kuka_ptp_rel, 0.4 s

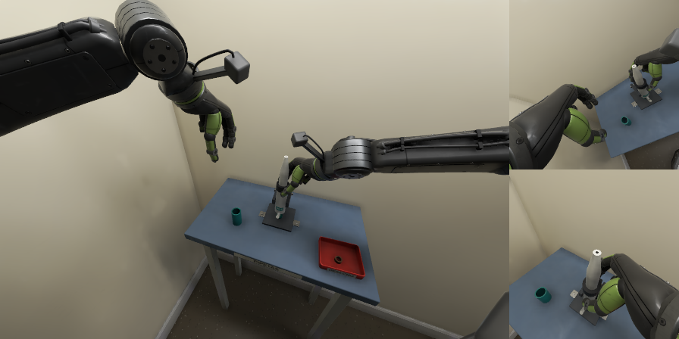R joints -33 123 36 128 69 -43 108, 469 -199 156, 16 47 -87, 94 -34 -1, 49, tips 15 15 124, 24 78 126, 7 79 126, -10 41 60, -22 40 54. L joints 120 20 -84 91 93 -78 46, 468 -29 301, 0 0 -100, -86 51 0, 52, tips 15 -13 124, 23 -80 125, 6 -80 125, -10 -40 66, -21 -39 59. Torso joints 299. Base. Camera 107 -23 485, 80 -19 -57, -23 -97 0

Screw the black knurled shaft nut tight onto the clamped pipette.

R: PTP_REL {A1 -1.52, A2 -2.74, A3 -1.89, A4 -9.84, A5 32.64, A6 11.73, A7 -51.39}
R: GRIP(48.1)
R: SET_thumb({thumb_x 0.6, thumb_y 1.2, thumb_z 0.0})
R: SET_ring({ring_x 0.1, ring_y -0.3, ring_z 3.6})
R: SET_little({little_x 0.0, little_y -0.5, little_z 3.2})
L: PTP_REL {A1 -0.02, A2 -0.15, A3 -0.06, A4 -0.05, A5 -0.06, A6 0.03, A7 0.07}
L: GRIP(52.0)
